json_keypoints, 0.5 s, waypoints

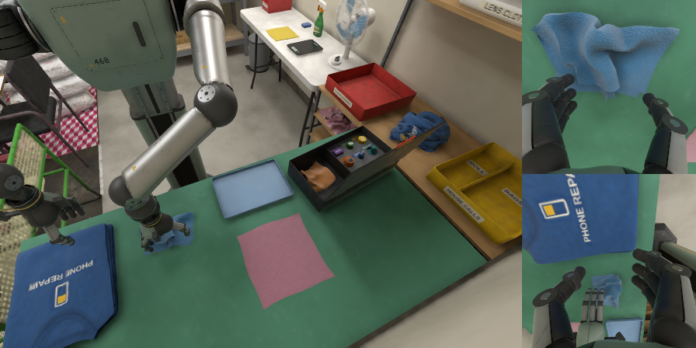R 404 -295 178, 0 0 -100, -100 0 0, 70, tips 0 -45 145, 23 42 147, 0 43 147, -23 43 147. L 473 -65 50, 0 0 -100, 9 100 0, 101, tips 0 62 145, 23 -57 147, 0 -57 147, -23 -58 147. Base. Camera 863 120 820, -55 21 -81, 36 93 0
{"right": {"points": [403.5, -294.9, 297.6, 448.8, -294.9, 177.7, 358.8, -294.9, 177.4], "thumb": [0.0, -45.1, 145.2], "index": [23.0, 42.5, 146.6], "middle": [0.0, 42.6, 146.5], "ring": [-23.0, 42.7, 146.9]}, "left": {"points": [473.4, -64.8, 170.2, 478.1, -4.8, 50.0, 467.7, -125.8, 50.5], "thumb": [0.0, 61.7, 145.4], "index": [23.0, -57.4, 146.7], "middle": [0.0, -57.4, 147.1], "ring": [-23.0, -58.4, 147.0]}, "base": [0.0, 0.0, 0.000]}

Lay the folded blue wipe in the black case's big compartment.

{"right": {"points": [403.7, -294.6, 297.6, 449.3, -294.7, 177.8, 358.8, -294.6, 177.5], "thumb": [0.0, -45.3, 145.2], "middle": [0.0, 43.5, 146.5], "ring": [-23.0, 43.4, 146.8]}, "left": {"points": [468.9, -66.2, 172.8, 470.4, -19.9, 52.3, 465.6, -115.0, 53.3], "thumb": [0.0, 48.7, 144.6], "index": [23.0, -42.8, 146.6], "middle": [0.0, -44.7, 146.1], "ring": [-23.0, -44.6, 146.0]}}
